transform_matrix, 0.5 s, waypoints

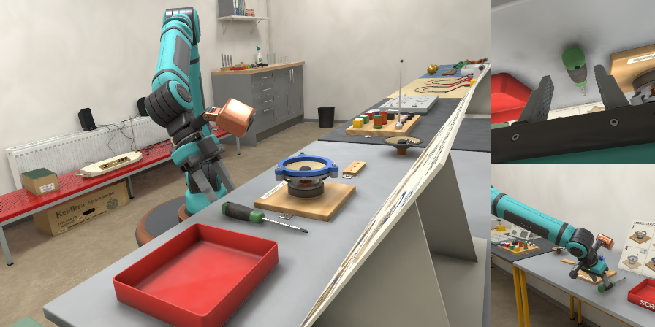R 720 -290 59, 50 20 -84, -36 93 0, 54. Camera 1368 -647 346, -80 53 -30, 57 82 -8
matrix: -0.788 -0.362 0.497 0.720 -0.304 0.932 0.198 -0.290 -0.535 0.005 -0.845 0.059; gripper: 0.054

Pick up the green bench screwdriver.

matrix: -0.792 -0.354 0.498 0.745 -0.301 0.935 0.187 -0.276 -0.532 -0.002 -0.847 0.017
